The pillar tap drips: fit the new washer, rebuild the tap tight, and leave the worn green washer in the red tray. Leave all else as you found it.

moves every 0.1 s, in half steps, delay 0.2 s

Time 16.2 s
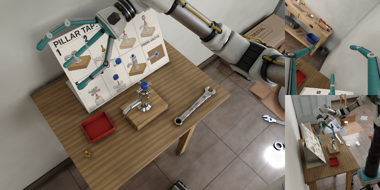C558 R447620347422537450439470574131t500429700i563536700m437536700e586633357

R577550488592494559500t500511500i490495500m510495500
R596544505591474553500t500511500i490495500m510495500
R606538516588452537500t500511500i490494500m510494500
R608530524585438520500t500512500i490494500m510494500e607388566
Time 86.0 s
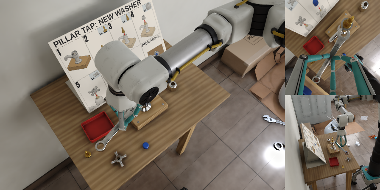C558 R485665332499600504581503441007t500484697i501505698m495505698e570589365

R503498504502502498500
R505498507
R506498509
R506498509502500498500
R503498508
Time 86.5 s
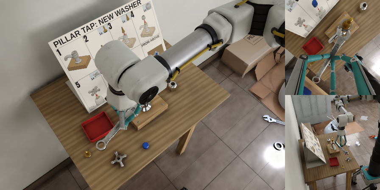C558 R486665333500600504581503441007t500484697i501505698m495505698e571588366

R503498506
R503498504
R503498504
R503496506
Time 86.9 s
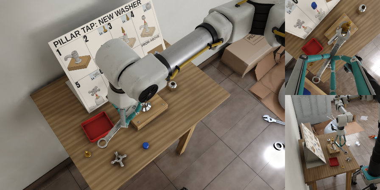C558 R487665335500600505581503441007t500484697i501505698m495505698e571588366

R503496508
R504496509e511494504
R504496509e511492504
R506498511e511492504
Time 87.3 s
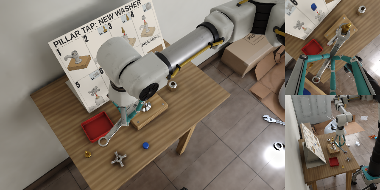C558 R487665336500600505581503441007t500484697i501505698m495505698e572588366

R506498511
R506498511
R503496508
hold
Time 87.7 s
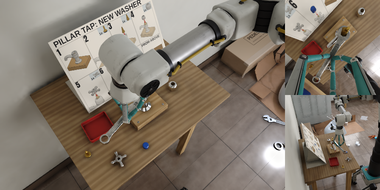C558 R488666338500600505581503441007t500484697i501505698m495505698e574587367

hold
hold
R503498495500496500500
R505498495500494502500
R511498492505492507500
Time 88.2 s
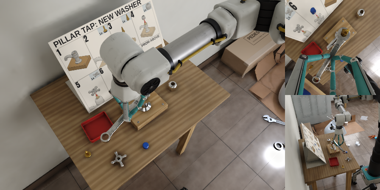C558 R489665339500600505581503441007t500484697i501505698m495505698e574587367

R516500489508492513500
R522502486511492518500
R525502483511490518500
R530502485509482515500
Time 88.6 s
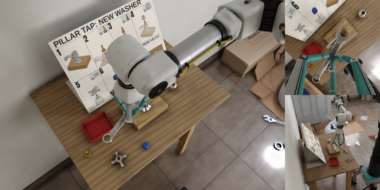C558 R490666338494599508583509445006t500482697i501504698m495504697e578588368

R534500484505472507500t500541482i456473466
R538500485500462500500
R540498487499456494500i456474467
R539498489496454491500
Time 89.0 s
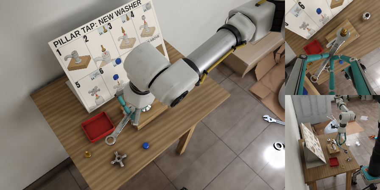C558 R493666337486598511588517457006t500479698i500501697m494500697e585588369

R537496491496452487500
R535496494497452482500
R532496496497454480500
R530496497499458482500
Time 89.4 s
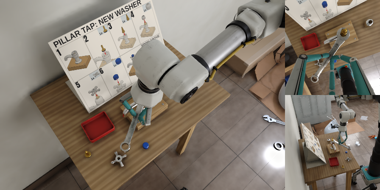C558 R499665336490599506597512480006t500481697i500502698m494502697e589585370

R526496499500464486500i456472466
R520496498500472490500
R516498497499480494500
hold
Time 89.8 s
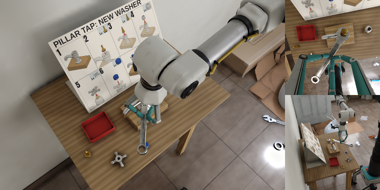C558 R504665336496600504600504501006t500482697i501503698m495503697e589583370

R504498497500494498500
hold
hold
hold
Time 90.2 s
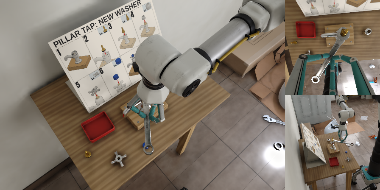C558 R505665336497600504600503506006t500482697i501503698m495503697e590582370

R502498489
R503498483
R507498472
R511498461
R521500448498500498500
